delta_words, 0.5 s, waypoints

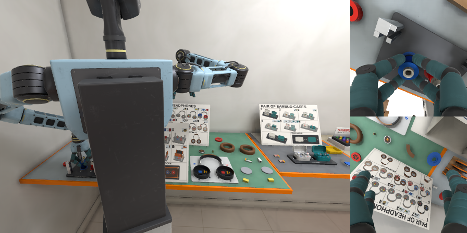R 45 211 937, 0 100 0, -93 0 -37, 112, tips 19 -66 131, 19 66 131, -19 66 131, -19 -66 131. L -506 541 739, -5 100 0, 91 5 40, 9, tips 19 13 129, 19 -13 130, -19 -13 130, -19 13 129. Base. Camera 590, 0 35 94, 100 0 0

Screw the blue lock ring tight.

R right 0i500500500 L right 0 tipaway 4 ccw 71 open 1t500501501i500499500m500501499r500500500
